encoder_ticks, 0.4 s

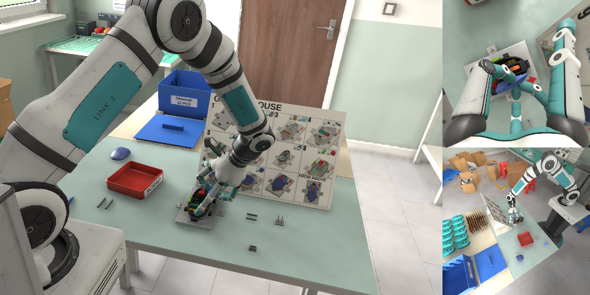R joints 33 42 100 33 53 19, 543 -179 47, 10 46 -88, 26 -87 -42, 13, tips 0 -14 132, 97 -32 142, 8 12 132, -9 12 133, -91 -34 144. Torso joints 686. Base. Camera -242 -345 659, 85 16 -50, 22 -97 7
2420,2530,3188,2428,2652,2269,13,0,-14,132,97,-32,142,8,12,132,-9,12,133,-91,-34,144,686,0,0,2048

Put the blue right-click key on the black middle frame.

2413,2540,3168,2401,2671,2309,0,0,-9,129,99,-32,140,7,7,129,-8,5,129,-89,-29,145,685,0,0,2048
